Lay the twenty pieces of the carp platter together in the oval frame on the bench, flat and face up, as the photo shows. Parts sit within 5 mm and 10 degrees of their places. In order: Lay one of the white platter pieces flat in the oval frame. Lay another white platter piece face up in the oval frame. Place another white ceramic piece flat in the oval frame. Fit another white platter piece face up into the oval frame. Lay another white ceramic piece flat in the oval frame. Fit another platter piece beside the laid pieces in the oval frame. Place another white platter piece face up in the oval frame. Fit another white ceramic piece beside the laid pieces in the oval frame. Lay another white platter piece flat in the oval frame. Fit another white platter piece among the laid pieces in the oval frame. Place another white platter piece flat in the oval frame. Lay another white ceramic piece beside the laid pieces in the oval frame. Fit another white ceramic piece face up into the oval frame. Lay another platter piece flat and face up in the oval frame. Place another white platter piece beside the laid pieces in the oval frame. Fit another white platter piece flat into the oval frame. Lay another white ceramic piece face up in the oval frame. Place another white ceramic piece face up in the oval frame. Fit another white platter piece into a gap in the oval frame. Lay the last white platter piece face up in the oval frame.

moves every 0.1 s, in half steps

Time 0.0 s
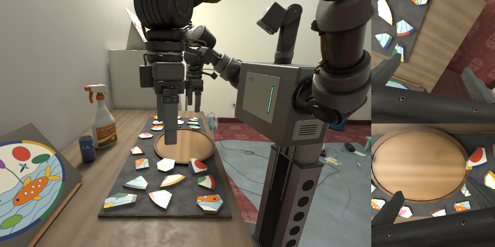C520 R510555457500600500522500403110e496474517 L491535340500600500523500403110e553463332

hold
R500496500 L500496500
R500484500e500486500 L500484500e500486500
R500470500e500470500 L500470500e500468500
R502456499e500456500 L501456502e500456500
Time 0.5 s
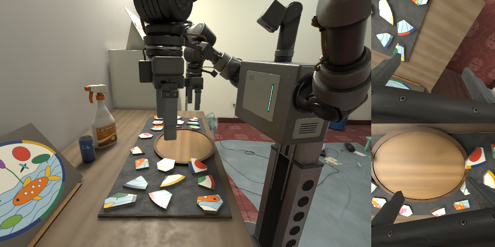C520 R510553457500600500522500403110e497471517 L491533340500600500522500403110e554460332

R503446501e504450502 L503446501e501452504
R501444502e504450502 L501444502e501452504
R501452502e501454502 L500450500e499454503
R500458500e499456498 L500458500e500456500
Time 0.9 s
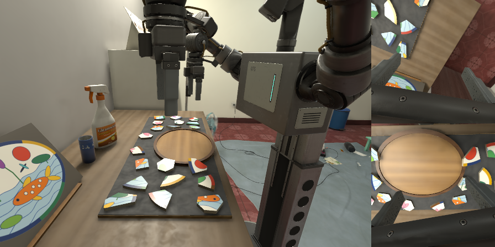C520 R510543457500600500522500403110e497461517 L491522340500600500523500403110e554450333

R499460498e499456498 L499460498e499456498
R499456498e500456500 L500456500e500456500
R500456500e500458500 L500456500e500458500
R501458502e500458500 L501458502e500458500
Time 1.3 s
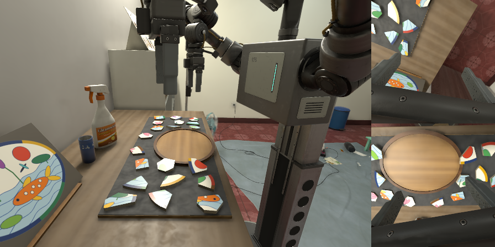C520 R510533457500600500522500403110e497452517 L491513340500600500523500403110e554441333

R501458502e500458500 L500458500e500458500
R500458500e500458500 L500458500e499458498
R500466500e496464498 L500466500e498462494
R500482500e493476497 L502482499e500474493
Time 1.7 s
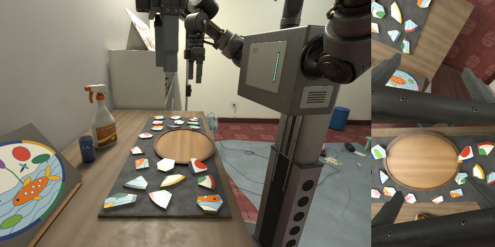C520 R510525457500600500522500403110e497444517 L491505340500600500523500403110e553433332

hold
L500500500
R500498500
hold
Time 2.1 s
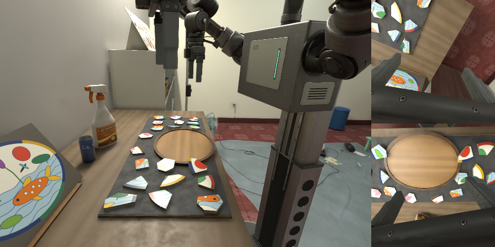C520 R510524457500600500522500403110e496443517 L491504340500600500523500403110e553432332

hold
R501502497500502500472 L503504501500504500477
R500510493500506500500e503492491 L506512501500512500500
R503526483500516500500e501492477 L512534504500532500500
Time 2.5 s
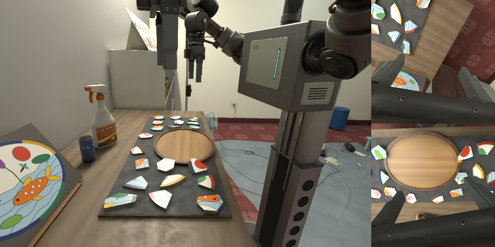C520 R510525457500600500521500402099e497443516 L491505340500600500519500402090e554432331

R505542475500528500500e493506461 L519556506500552500500
R505560465500538500500e478530447 L527578508500570500500
R505570458500544500500 L528590510500582500500
R506576455500548500500 L532598512500590500500e501550451
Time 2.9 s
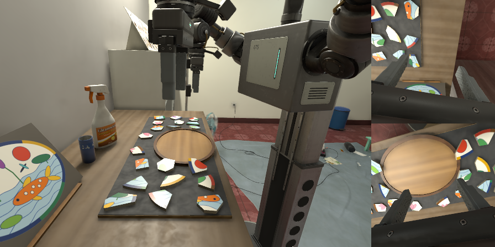C520 R511536450500600500497500400082e493447506 L496519342500600499474500403087e555437324

R506576455498548501500 L532598512500590500500e496562447
R506576455498548501500 L533598514502590499500e491566451
R507576454498548501500 L533598514502592499500e488566457
R506576455500550500500 L533598514500592500500e487568463
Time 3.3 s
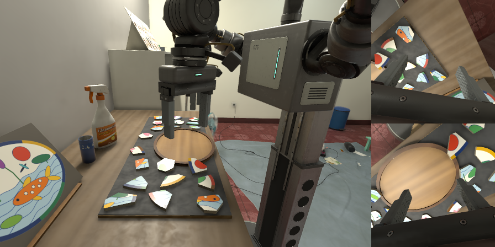C520 R512552441500600500463500407082e489458492 L503540344500600500421500438087e553449315

R506576455500548500500 L535598512500592500500e487566470
R506574455498548501500 L532596512500590500500e485568474
R507576457498548501500 L533596514500590500500e484568477
R507576457498548501500 L533598514500590500500e484578477
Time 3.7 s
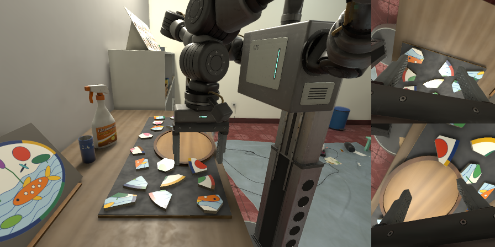C520 R514568432500600500434500425082e487472480 L509560347500600500400500498087e550463309

R505574458500548500500 L535598512500590500500e485578481
R506574455500548500500 L534598511500592500500e485580486
R506576455498548501500 L532596512500590500500e486582490
R507576457498546501500 L531598513500586500500
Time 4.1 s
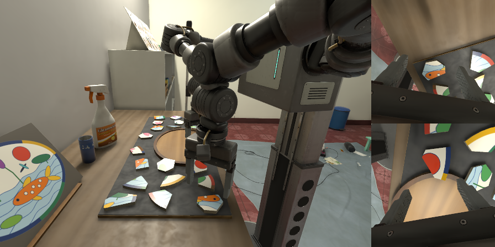C520 R515583423500600500413500451082e488486469 L516580349500600500418500557087e547480307

R506574459498542501500 L531598513500582500500
R505562468500534500500 L524584510500568500500
R503546479500524500500e509554484 L517566508501548502500e501564494
R502526489498514501500 L511540505501526502500e507546493
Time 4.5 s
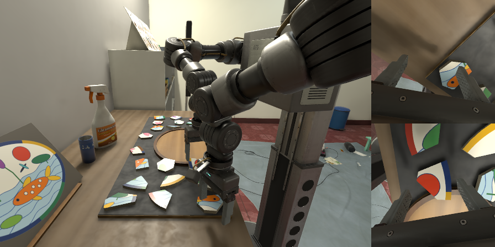C520 R515596416500600501403500475082e491499463 L521597351500600500454500589087e544494307

R501512497 L506520501e507526495
R500502500 L500506500
hold
hold
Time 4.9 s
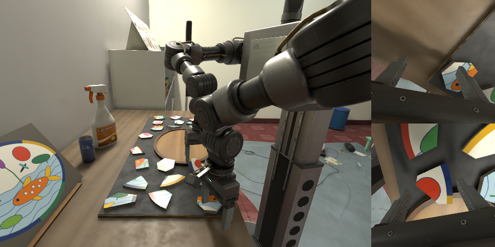C520 R516598415500600500403500477082e491501463 L522600351500600500458500591087e545497306

L500498500500500500500
hold
hold
R501502502506498501500
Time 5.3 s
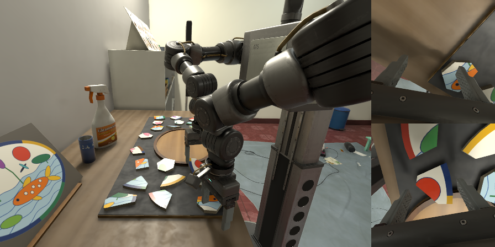C520 R516598415500600500403500477082e491501463 L522600351500600500458500591087e545497306

R501504502512496504500
R502510499524494510500
R501512497532492515500
R502510496528492512500
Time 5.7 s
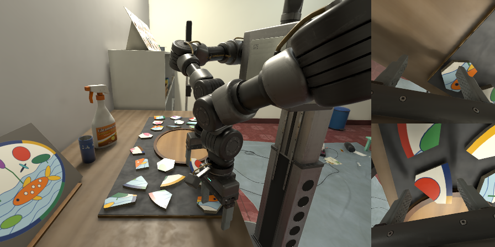C520 R516600415492598517404497472082e497500452 L522600351500600500458500591087e545497306

R501506497518494509500
R500506500
R499510503
R499516503
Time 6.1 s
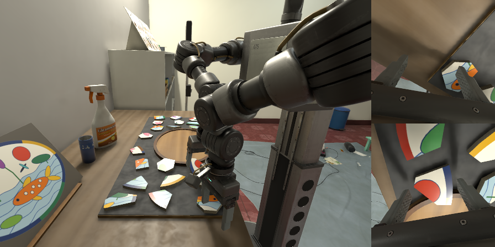C520 R516601415489597522405496470082e502501446 L522600351500600500458500591087e545497306

R501520502 L498500501
R502516499501500502500
R499510498501500502484
R500504500500500500500
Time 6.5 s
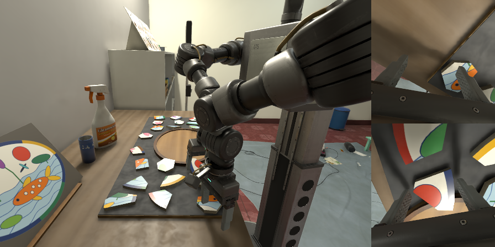C520 R516604415489597523405496470077e503504445 L522600351500600500458500591087e545497306

hold
hold
R500498500500500500492
R502490499495500496500 L501494504
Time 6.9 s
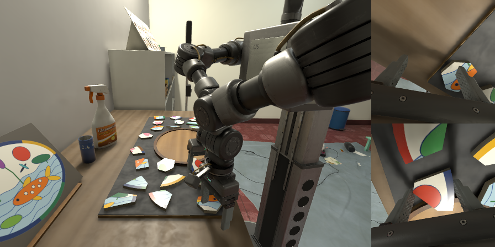C520 R516604415489597522405496470070e503504445 L522600351500600500458500591087e545497306

R502480499488500493500 L501490509
R494466509484502494504 L499482527
R487460523484506494500 L500480546
R474466551484514494500 L500482563
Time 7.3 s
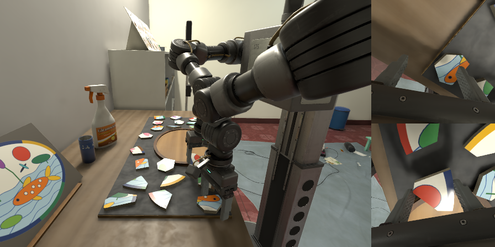C520 R515598416493599513404497472070e496500454 L522597356500600500458500591087e542496309

R462478576484520494500 L499490573
R452490596484524494500 L500496578
R447498606486524493500 L498500579e443502565
R444500613489526495500 L500500578
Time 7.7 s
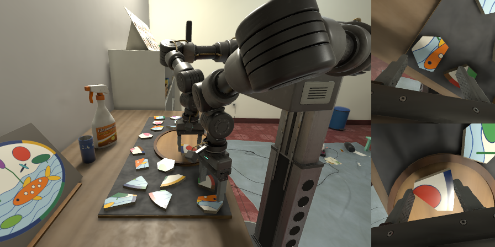C520 R506596434498600503401499487070e484498480 L521596371500600500458500591087e531496319

R442500617495526496500 L499500576
R443498616499528498500 L500504575
R445500615500526500500 L500510568
R442500614501526502500e503486621 L500514553
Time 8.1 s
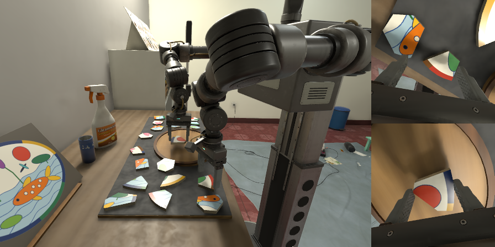C520 R493596461500600500400500508070e480498509 L521597387500600500458500591087e522498333

R444500613500526500500 L500516539
R445502610500526500500 L502516521
R449508603500524500500 L500512507
R459514581503520501500
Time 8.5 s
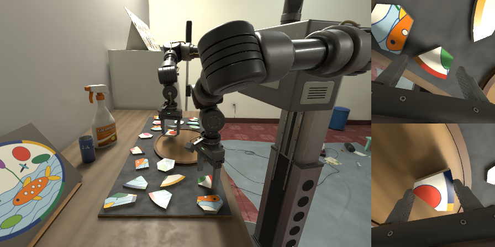C520 R482597482500600499403500526070e483496533 L521600391500600500458500591087e519501338

R472516558503514501500
R484512530
R493508512500502500500
L502500499
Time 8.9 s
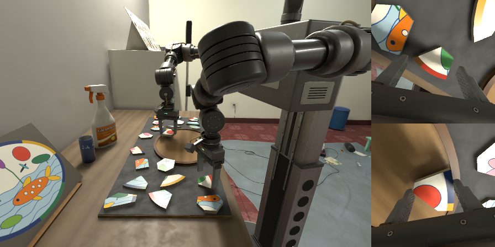C520 R479599488500600500405500530070e485498539 L521600391500600500458500591087e519501338

hold
hold
hold
R498502497 L500512500
R497506495 L500522500
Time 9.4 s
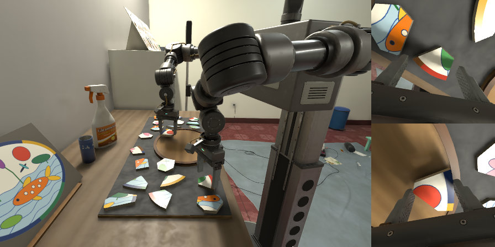C520 R479600488500600500405500530070e485498539 L521602391500600500458500591087e520502338

R499514496500502500500 L500526500
R500520500 L500524500
R500520500 L500518500
R498512501498500501510 L500510500500500500484
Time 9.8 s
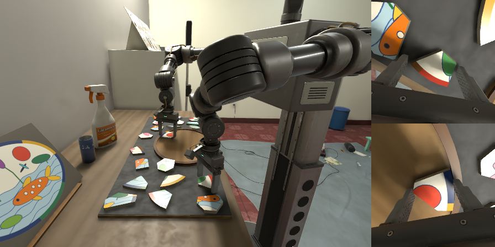C520 R479603488500600500405500531070e485500538 L521606391500600500458500591087e520506338

R500504500498500501507
hold
hold
L500498500
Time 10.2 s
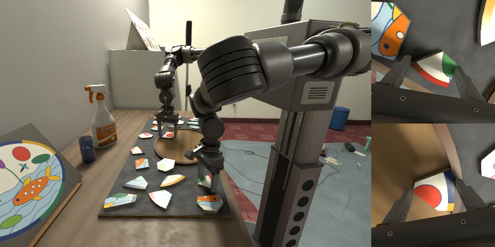C520 R479604488500600500405500531077e485501539 L521606391500600500458500591077e520507338

R500492500 L500488500500500500492
R499480503 L501474502500502500500
R497468507 L497460507498508501500
R493464514500500500496 L491452516498520501500
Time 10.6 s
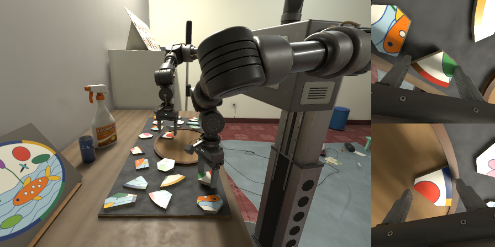C520 R478599488500600500405500531077e486499540 L521600392500600500461500592076e519503339

R487470531e509468523 L479460533500540500500e481456532
R478482546e514476534 L469476547500558500500
R473492560 L460488559500574500500
R469498565502502499500 L457496565500582500500
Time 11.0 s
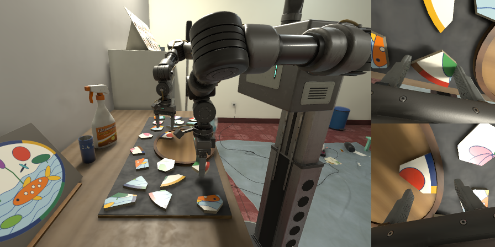C520 R475596496500600499405500531073e488494547 L516596400500600500496500600076e515496348

R469500567 L454500568500586500500
R470500566 L456500566500586500500
R470500566500502500500 L456498566500586500500
R470500566 L457498568500588500500
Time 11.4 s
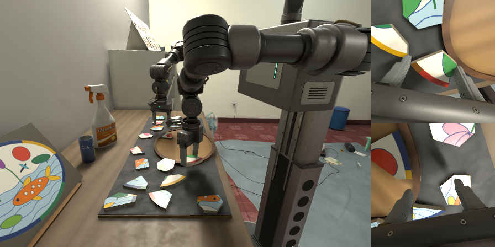C520 R468596512501600500405501532073e493494555 L505596415500600500560500580076e511495362

R469504565 L456500566500586500500e489484576
R471510561 L456500566500586500500e492480581
R477514547501502502500 L456502564501582502500
R485516532 L458508560501578502500
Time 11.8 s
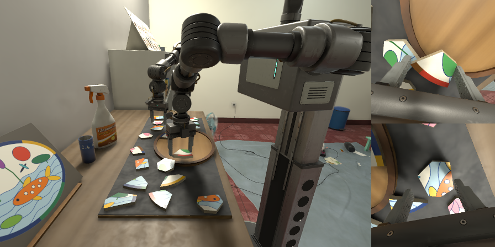C520 R462598523500600500406500533073e496494560 L496596429500600500594500534076e509492378

R494514516 L469514547500564500500
R497510507 L478514532500546500500e501512540
R500506500 L490512517500524500500e498520516
R501502497 L495510506e499522503
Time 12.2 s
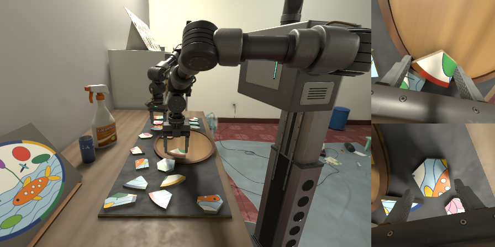C520 R462600524500600500406500533073e496496561 L493599435500600499600500506076e510494387

L500504500501502502500
hold
L502500499
hold
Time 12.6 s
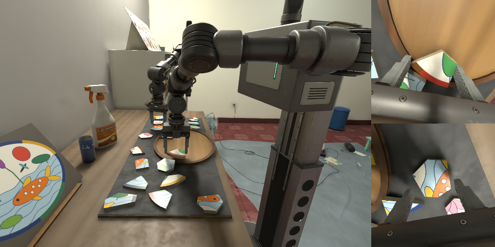C520 R462600524500600500406500533073e496496561 L492600435499600500600501506076e510496387

hold
R500510500 L500502500499500498500
R500522500 L502506499
R500528500 L503516501
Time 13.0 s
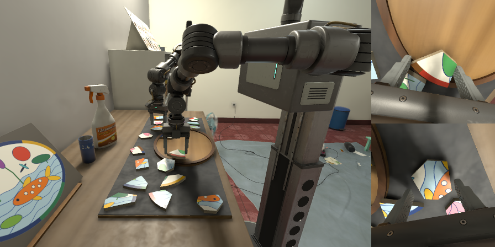C520 R462603524500600500406500533073e496497560 L492600435500600499600500506076e510496388

R500524500 L501522502
R500516500 L500518500
R502508499498500501483 L498510497500500500510
R502504499 L501504497502500499507
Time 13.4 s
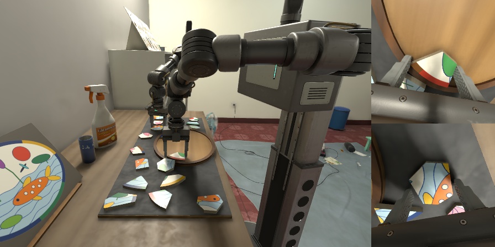C520 R462606524500600500406500533073e496500559 L492604435500600499600500506077e510499388

R502500499500500500500
hold
hold
R500500500
R500498500500500500492 L500498500
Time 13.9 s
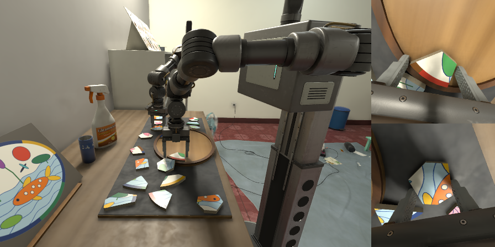C520 R462606524500600500406500533062e496500559 L492604435501600500600499506083e510499388

R500488500 L500490500
R502474499500502500500 L501480497
R505460494500508500500 L500468490498496501500
R514452488500520500500e505470511 L497462478498492501487
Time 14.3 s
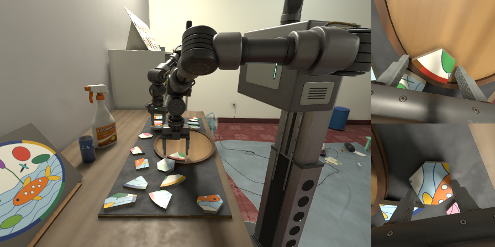C520 R462602524500600500406500535062e496497561 L492600434500600500600500506083e509496387

R529460475500542500500 L492470457500484500500
R543474461500564500500 L490482436500476500500
R553488447500580500500 L487492417500468500500
R557496442499588498500 L486496408500466500500
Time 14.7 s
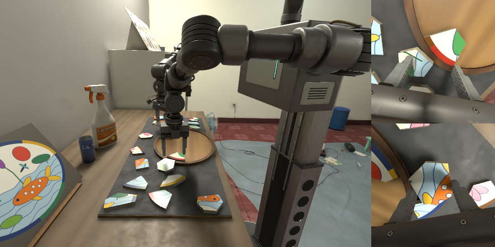C520 R470596517499600500428500569062e497495561 L490596423500600499598500522070e509493375

R560500442499592498500e486512480 L485500404500464500500
R561500444499596498500e484506477 L486500405500464500500
R561500444500596500500 L486500405500464500500
R561500444500594500500 L487500407500464500500
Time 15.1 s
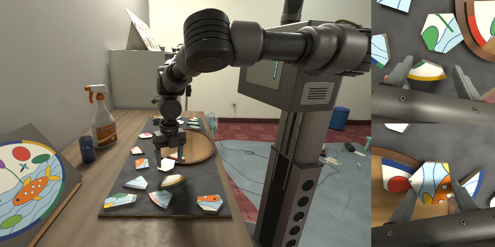C520 R481596505499600500484500599062e494497557 L487596404500600500589500545070e512493359

R561498444502594499500 L486498405500464500500
R562498441499596498500 L486502405500464500500
R560500442499594498500 L487506410500466500500
R561500444500594500500e473514439 L487510414500468500500
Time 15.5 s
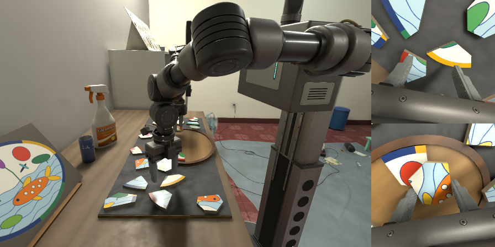C520 R494596494500600500548500588062e490501548 L484596385500600500575500566070e516494344

R560504447500592500500e473514431 L490514432500474500500
R554508448500586500500e474514433 L493516454500482500500
R545514460499570498500e482518442 L496516476498490501500
R530516473499548498500 L499510491
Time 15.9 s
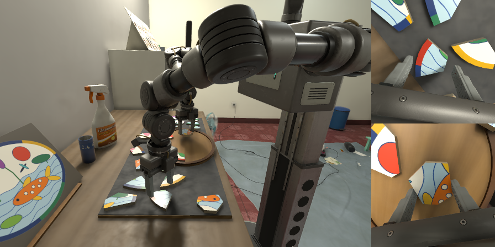C520 R505597483500600500588500547062e484504535 L483599374500600500565500576070e519496338

R515514487500526500500 L500506500
R507508495500512500500 L501500502500500500500
hold
R502502499 L500500500
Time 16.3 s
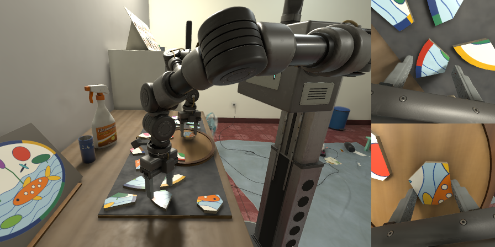C520 R507599482500600500593500536062e484506532 L483600374500600500565500576070e519497338

hold
R500500500 L500500500
hold
R498500501 L500504500
R498504501 L501516502
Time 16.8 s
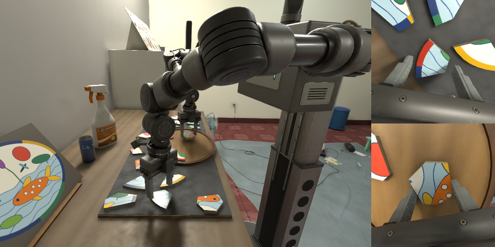C520 R507600482500600500593500536062e484506532 L483600374500600500565500576070e519497338

R500512500 L501524502
R501520502 L500526500
R500520500 L498522501
R500514500 L500514500
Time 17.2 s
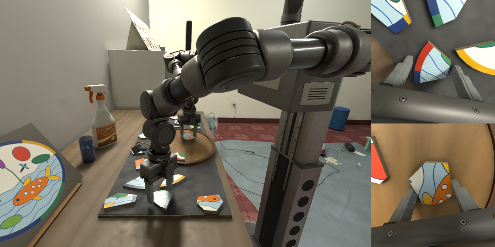C520 R507603482500600500593500536062e484509532 L483605374500600500565500576070e519500339

R500508500500500500510 L500506500500500500484
R502504499500500500507
hold
R500500500
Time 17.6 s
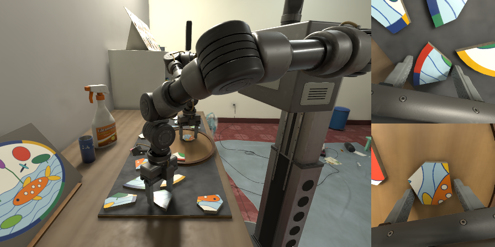C520 R507604482500600500593500536070e484510532 L483606374500600500565500576070e519501340

hold
hold
hold
hold
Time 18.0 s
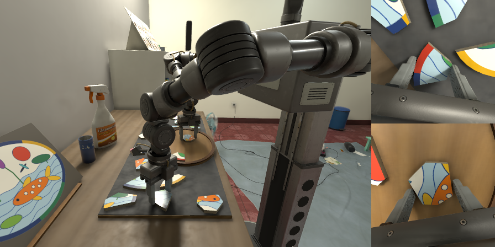C520 R507604482500600500593500536069e484510532 L483606374500600500565500576060e519501340

R500494500 L500494500
R500484500 L500482500500500500492
R497474507500496500500 L503466505500498500500
R492464517500492500500 L506454513500492500500
